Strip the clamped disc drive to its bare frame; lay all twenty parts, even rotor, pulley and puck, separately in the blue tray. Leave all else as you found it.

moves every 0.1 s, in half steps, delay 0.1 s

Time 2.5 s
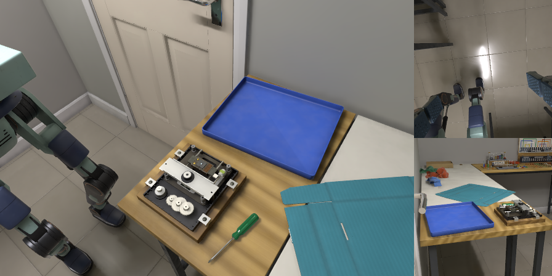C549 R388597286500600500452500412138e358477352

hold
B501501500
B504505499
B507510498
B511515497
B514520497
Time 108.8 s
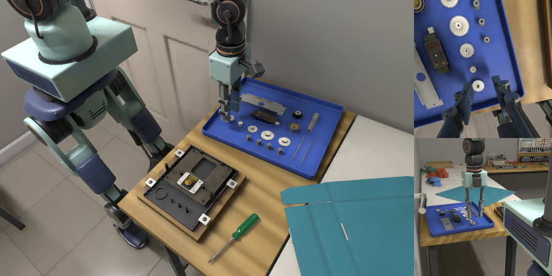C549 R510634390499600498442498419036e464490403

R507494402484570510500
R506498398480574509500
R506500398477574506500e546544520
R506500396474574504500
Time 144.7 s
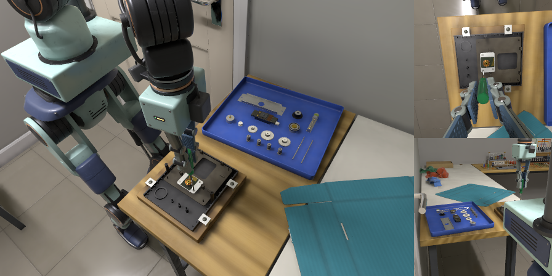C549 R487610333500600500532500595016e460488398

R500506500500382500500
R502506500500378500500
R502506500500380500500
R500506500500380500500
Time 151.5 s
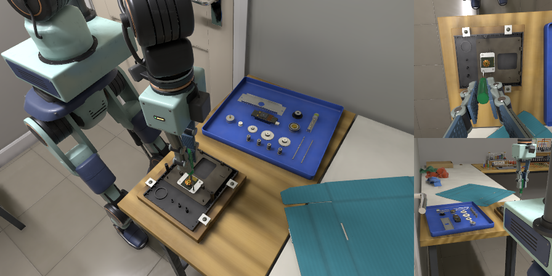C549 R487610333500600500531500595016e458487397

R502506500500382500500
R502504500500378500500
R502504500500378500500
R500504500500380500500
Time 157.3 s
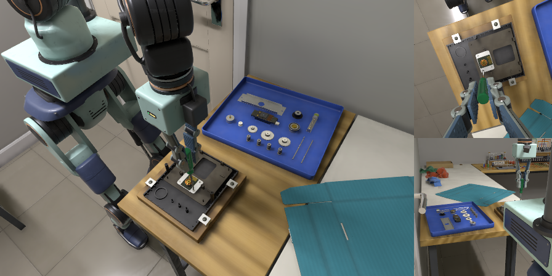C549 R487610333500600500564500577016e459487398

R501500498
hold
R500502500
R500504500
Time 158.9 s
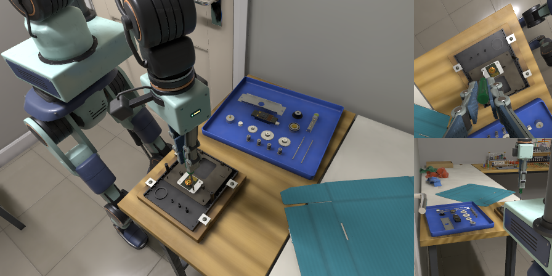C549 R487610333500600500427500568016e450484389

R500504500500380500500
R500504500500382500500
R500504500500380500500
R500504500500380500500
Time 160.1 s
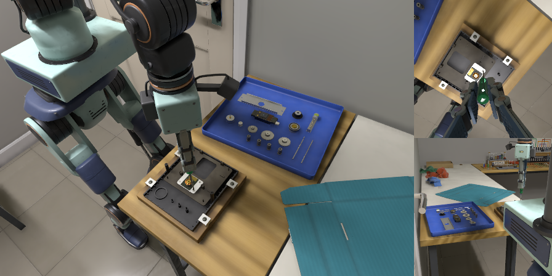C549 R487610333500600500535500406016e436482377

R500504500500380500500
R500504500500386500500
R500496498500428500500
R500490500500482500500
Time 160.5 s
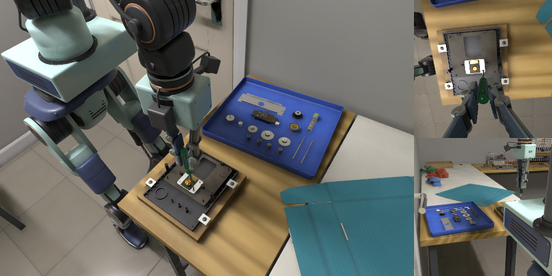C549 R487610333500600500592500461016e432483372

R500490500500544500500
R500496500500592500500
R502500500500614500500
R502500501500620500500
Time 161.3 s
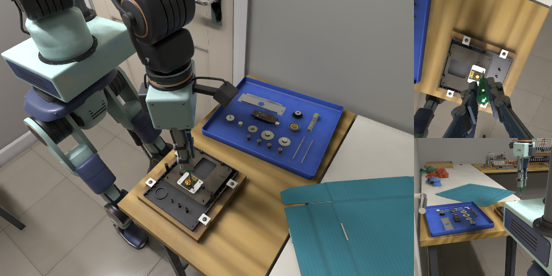C549 R487609333500600500486500401016e437482379

R502500500500620500500
R502500500500618498500
R500500500500616498500
R500500500502618500500
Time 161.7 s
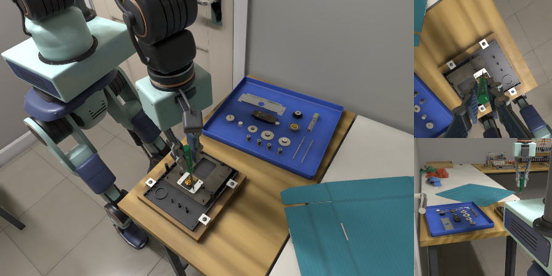C549 R487609333500600500414500449016e441482383

R500500500502618500500
R500500498500618500500
R500500500500620500500
R500500500500618500500
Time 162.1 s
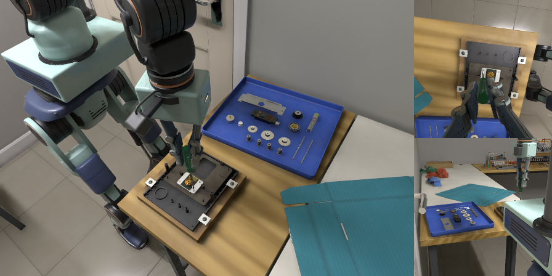C549 R487609333500600500406500535016e446482387

R500502500500620500500
R498502499500618500500
R498502499500620500500
R500502500500620500500
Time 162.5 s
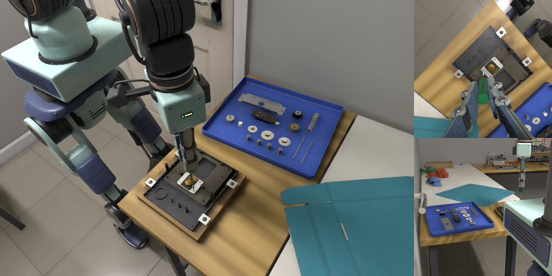C549 R487609333500600500469500595016e450484391

R500502502500620500500
R498500500500612500500
R498500500500570500500
R500500500500526500500
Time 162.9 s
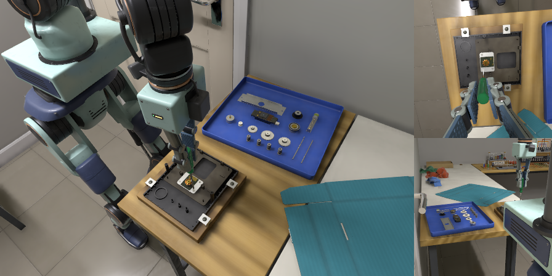C549 R487609333500600500549500587016e456486396

hold
hold
R500502500500512500500
R500504500500522500500
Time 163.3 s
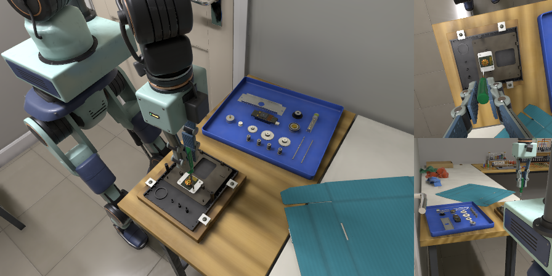C549 R487609333500600500554500584016e457486396

R500506500500516500500
R500504500
R500504498
hold
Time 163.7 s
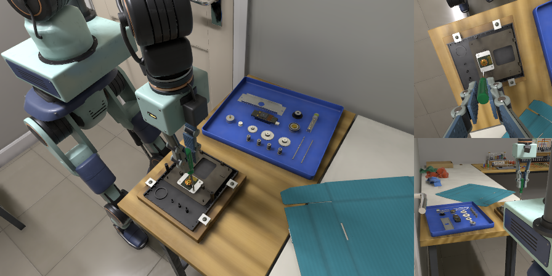C549 R487610333500600500562500578016e458487397

hold
R500502500
R500500500
R500500498
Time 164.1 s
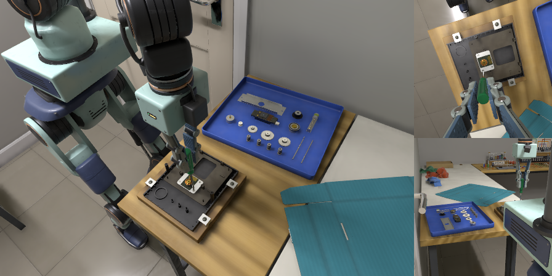C549 R487610333500600500562500578016e458487397

hold
R500502498
R500504500
hold
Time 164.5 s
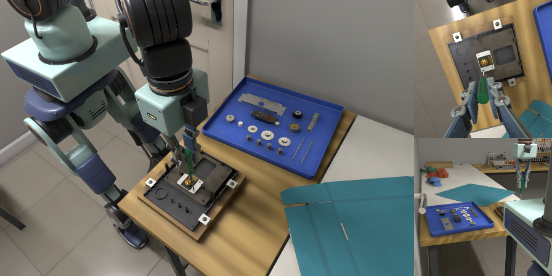C549 R487610333500600501562499578016e458487396

hold
R500504500498484500500
R500506500498460500500
R500506500498426500500
R500506498500396500500
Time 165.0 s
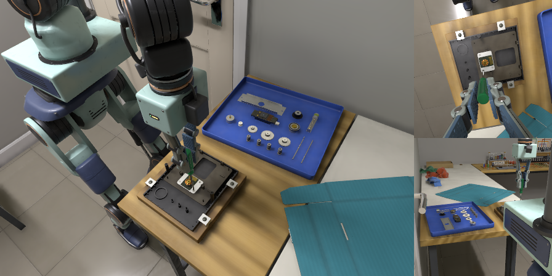C549 R487610333500600500551500586016e457486396

R500506498500384500500
R500506500500380500500
R500506500498378500500
R500506500498380500500
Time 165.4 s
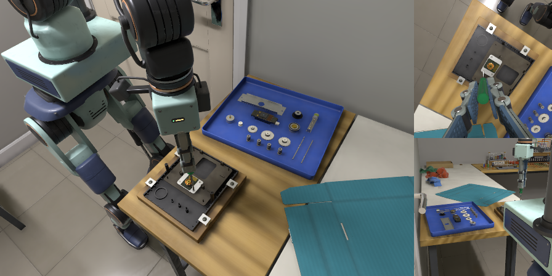C549 R487610333500600500472500596016e452484391

R500506500500380500500
R500504500500380500500
R500504500498378500500
R500504500498380500500
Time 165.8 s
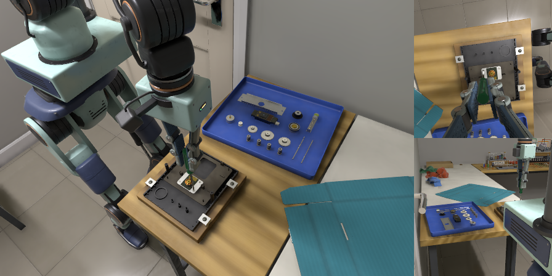C549 R487610333500600500408500539016e447483387

R500504500500380502500
R500504500500380502500
R500504500500382500500
R498504500500378500500
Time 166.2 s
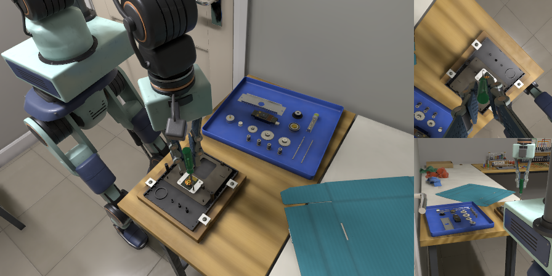C549 R487610333500600500411500454016e442482382

R498504500500380500500
R498504500498378500500
R498504500498378500500
R500504500500380502500
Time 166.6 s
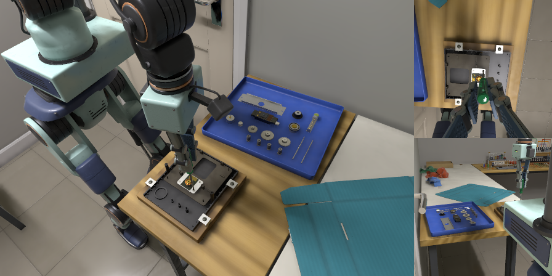C549 R487610333500600500481500402016e437482378

R500504498500378502500
R498504499500378500500
R498504499498382500500
R500504498498388500500
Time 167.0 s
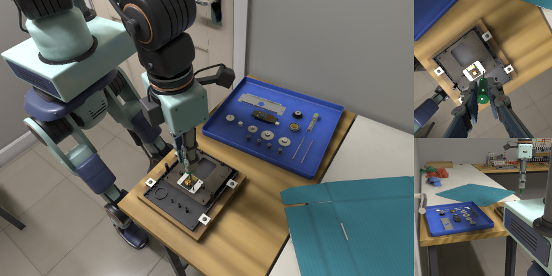C549 R487610333500600500564500423016e433483374

R500496500500430500500
R500490500500482500500
R500490502500542500500
R500496500500592500500
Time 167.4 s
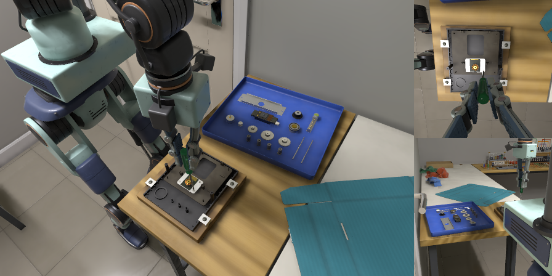C549 R486609333500600500593500464016e430483372

R502500500500614500500
R502500500500618500500
R502498501500620500500
R500500502500620500500
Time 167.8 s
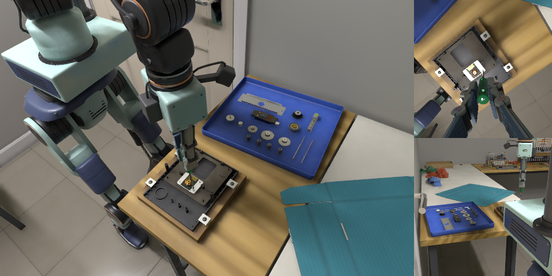C549 R487609333500600500542500409016e434482376

R500500500500620500500
R500500500500618498500
R502500500500620498500
R502500500500620500500
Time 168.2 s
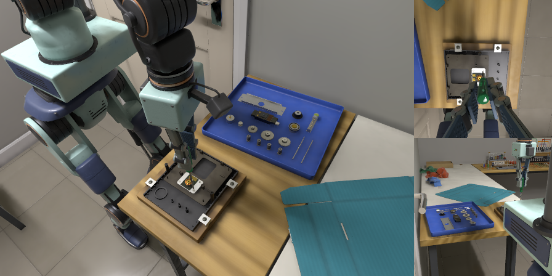C549 R487609333500600500455500411016e438482380

R501500498502620500500
R500500498500620500500
R498500499500620500500
R500500500500618500500
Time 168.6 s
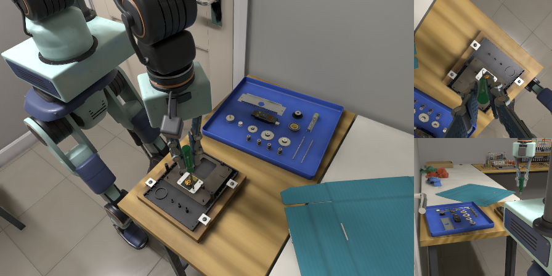C549 R487609333500600500402500480016e443482384

R500500500500620498500
R500500500500620498500
R498502500500620500500
R500504500500620500500
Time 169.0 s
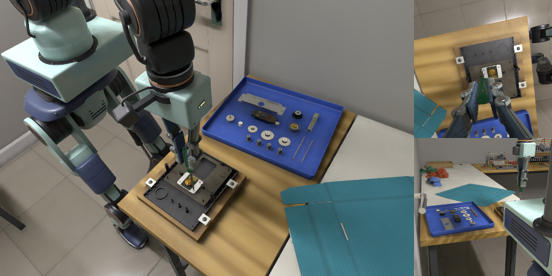C549 R487608333500600500422500563016e447483389

R500502500500620500500
R498500500500618500500e520506516
R500500498500618500500
R500502498500610500500
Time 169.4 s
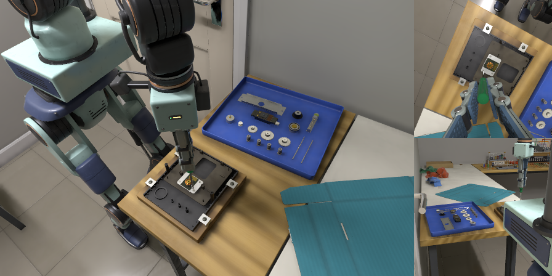C549 R487609333500600500502500600016e452484393

R500502500500568500500
R500500502500526500500
hold
hold
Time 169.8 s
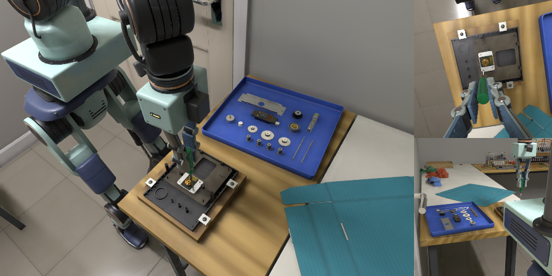C549 R487609333500600500553500585016e456485395

R500500498500512500500
R500502498500522500500
R502506500500516500500
R500506500500506500500
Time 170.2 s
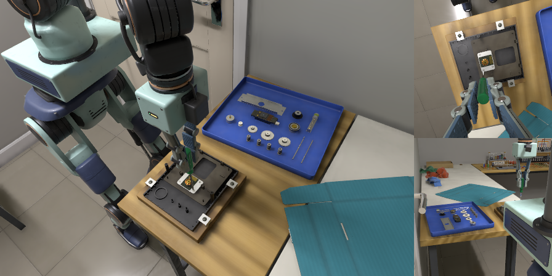C549 R487609333500600500560500580016e457486396

R500504500
hold
hold
hold
R500504500500482500500
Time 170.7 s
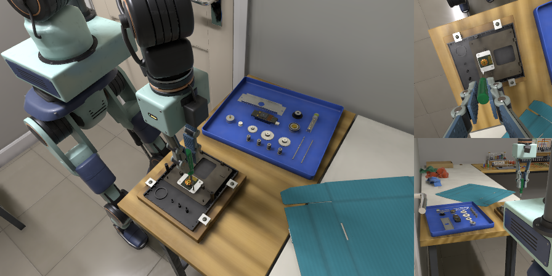C549 R487610333500600500562500579016e457486395

R500504500500460500500
R500506500498430500500
R500506500500406500500
R500506500500396500500
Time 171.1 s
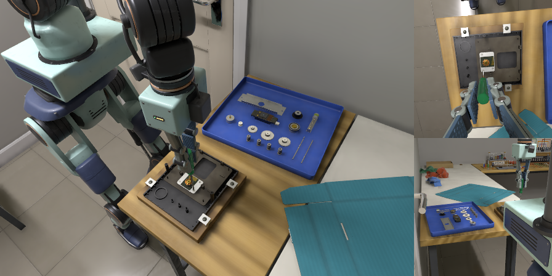C549 R487610333500600500536500593016e455485394

R500506500500392500500
R500506500500388500500
R500506500500390500500
R500506500500390500500
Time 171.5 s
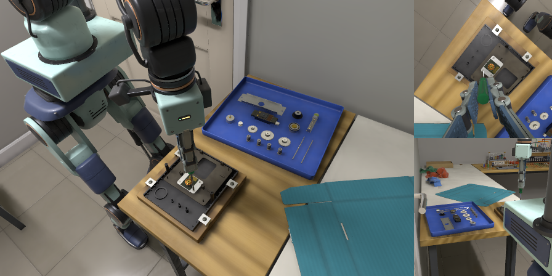C549 R487610333500600500460500591016e450484390

R499506502500392500500
R498506500500390500500
R498504500500390500500
R498504500500390500500
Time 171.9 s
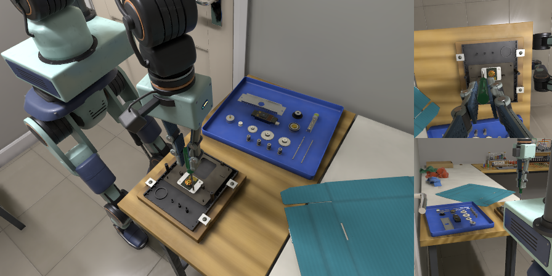C549 R487610333500600500406500534016e446483386

R498504500500392500500
R498504500500392502500
R500504500500388502500
R498504500500390500500
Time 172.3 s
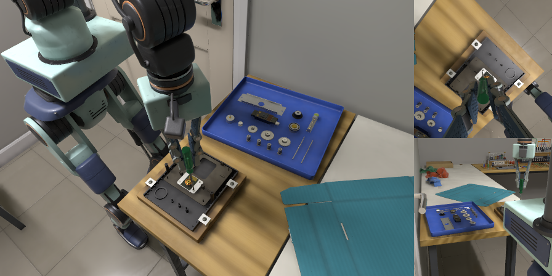C549 R487610333500600500411500454016e441482382

R498504500500390500500
R498504500500390500500
R500504498500390502500
R498504499500390502500
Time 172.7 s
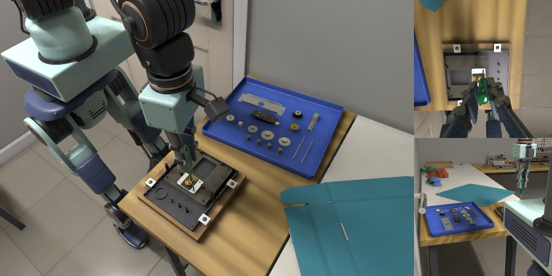C549 R487610334500600500472500404016e437482378

R498504499500398500500
R498502500500436500500
R500500500500476500500
R500498500
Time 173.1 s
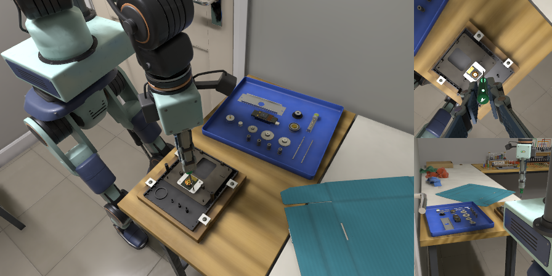C549 R486610333500600500537500407016e434482375

R500496500
hold
R500496498
R500496498
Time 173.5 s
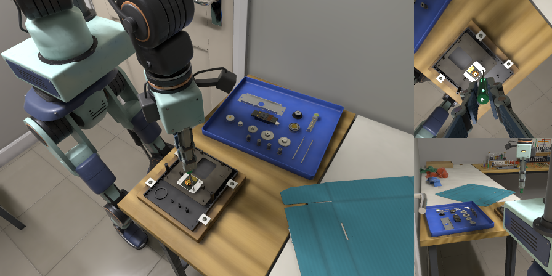C549 R486609333500600500539500408016e433482375

R500496500
R500494500
R500490500
R500486500
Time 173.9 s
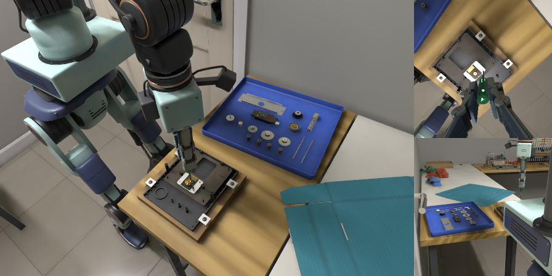C549 R486608333500600500539500408016e433482375

R500484500
R500488500
hold
hold
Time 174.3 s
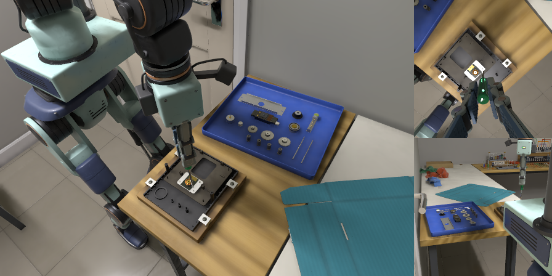C549 R486606333500600500539500408016e432481377

hold
R502490510
R506482523504506499500
R515486554511526495500
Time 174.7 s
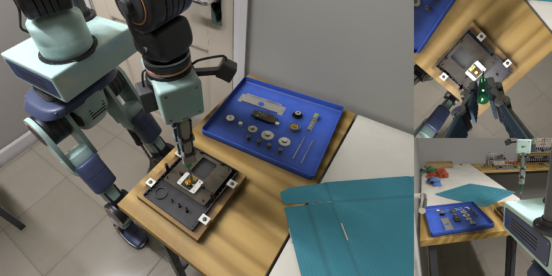C549 R487604335501600500539500408016e432481377

R524496581519546491500
R529504596525558492500
R531512604529564493500
R531522604534566496500
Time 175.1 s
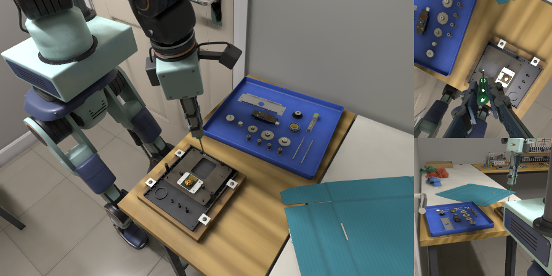C549 R492604353508599513504513401016e431478382

R528532598534564498500
R525550585535560500500
R519560563532550503500
R510560535521532501500
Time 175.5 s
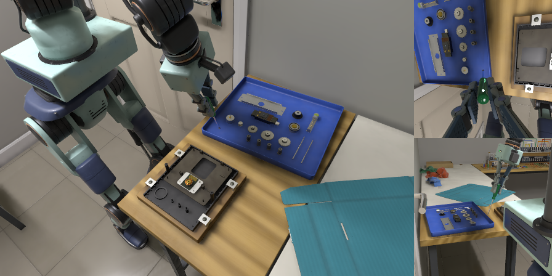C549 R497612372518593531461536415016e433480380

R503548512508512500500
R499532504
R500518500500502500500
R499508496
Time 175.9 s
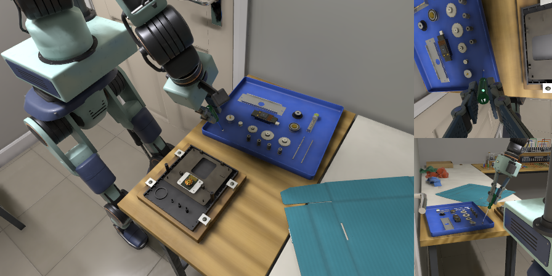C549 R498621375521591535453541422016e437485373

R497508497
R496506493
R496504491
R494496485
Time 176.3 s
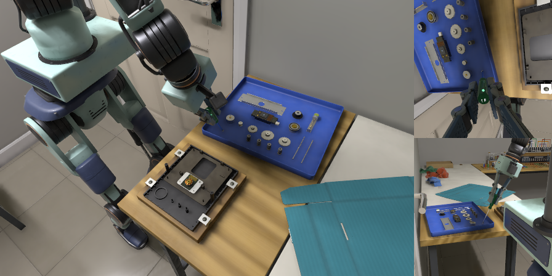C549 R498621374522591536452542423016e437485371

R493490481
R497480478
R497474478
R498482484
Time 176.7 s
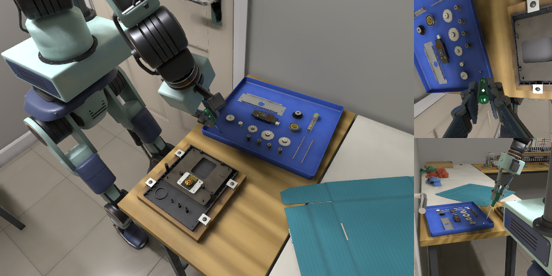C549 R497618370521591535452541422016e436485372

R499494494
hold
R500500500
R500498500
R500486500500502502500
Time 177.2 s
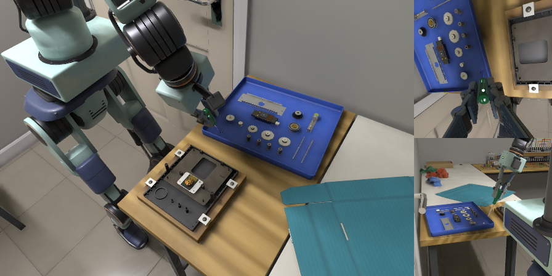C549 R497617369521591535452541422016e435484373

R499470496499512506500
R495460481499542521500
R493458465500574533500
R490464451497592538500
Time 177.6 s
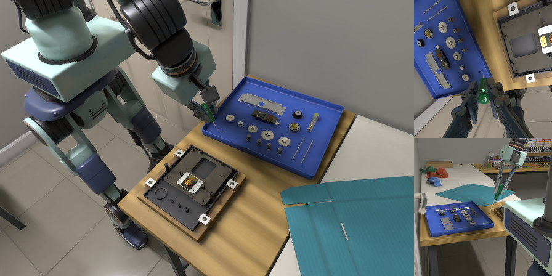C549 R496610366519594530432534435016e434481378

R488474443494598536500
R487484439493600532500
R487492437491600529500
R486496435488602526500
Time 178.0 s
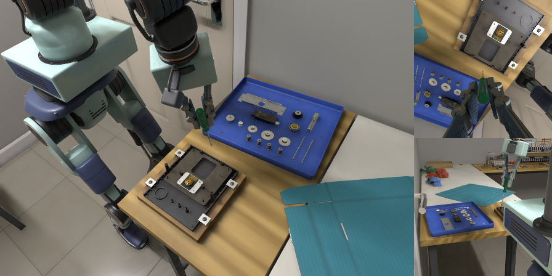C549 R493605353510598515401510498016e437478387

R487498439487598522500
R487508446485584516500
R490518457488560509500
R494522477493532504500
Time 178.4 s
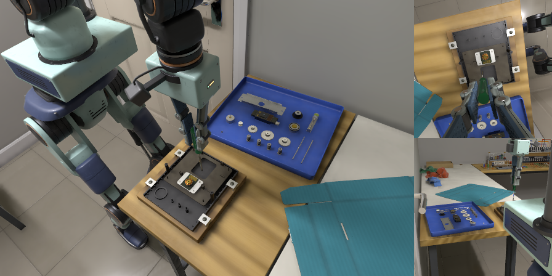C549 R491606341501600502420499560016e443480390

R498520492
R500514500
hold
hold
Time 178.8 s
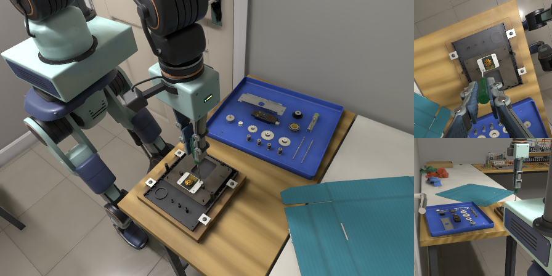C549 R490609339500600500425500567016e446482389

hold
R499500502
R497500503
R498502500
hold
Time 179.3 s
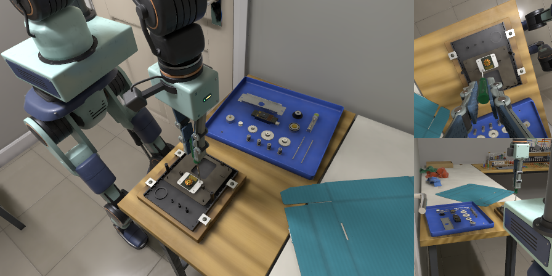C549 R490610339500600500425500566016e446482389

R500504500
R500506500
hold
R500502500
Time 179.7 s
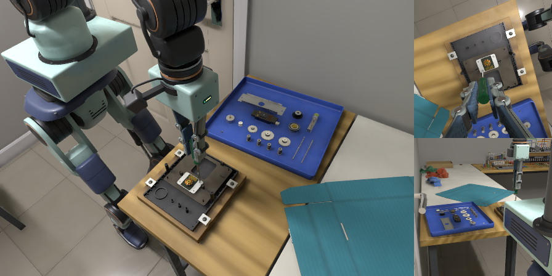C549 R490610339500600500425500566016e447482389

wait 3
R498500500
hold
R498500499
R500502498
